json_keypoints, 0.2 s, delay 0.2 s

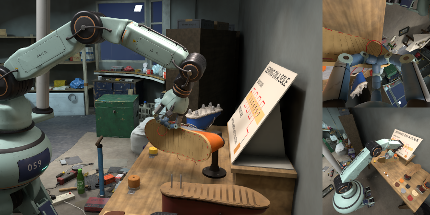R 496 189 204, -48 22 -85, -80 30 53, 0, tips 0 -7 133, 5 5 133, -7 4 133. Base. Camera 875 -725 505, -38 89 -23, 92 39 0
{"arm": {"points": [553.7, 162.3, 306.1, 504.3, 186.3, 198.9, 488.4, 192.2, 209.4], "thumb": [0.0, -6.9, 132.6], "index": [5.1, 5.1, 132.5], "middle": [-7.4, 4.4, 132.8]}, "base": [0.0, 0.0, 0.000]}

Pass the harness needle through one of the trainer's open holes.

{"arm": {"points": [554.1, 163.1, 306.0, 507.1, 186.4, 197.3, 486.4, 194.1, 211.0], "thumb": [0.0, -12.5, 132.0], "index": [10.7, 6.0, 132.0], "middle": [-10.9, 6.4, 132.2]}, "base": [-0.1, -0.2, 0.000]}
